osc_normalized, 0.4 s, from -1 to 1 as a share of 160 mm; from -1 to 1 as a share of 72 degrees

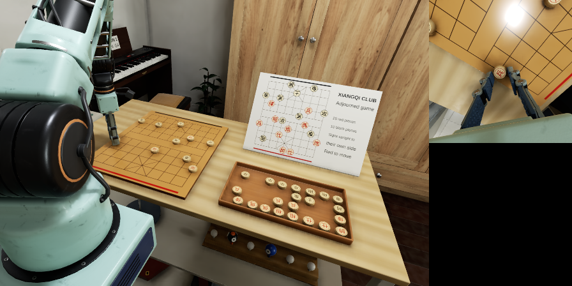R 492 315 806, 0 0 -100, -67 -75 0, 35. Base. Camera -115 -260 1306, 80 23 -55, 32 -95 6

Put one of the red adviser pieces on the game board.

[0.003, 0.005, 0.068, 0.000, 0.000, 0.000, 0.49, 0.000, 0.000, 0.000]
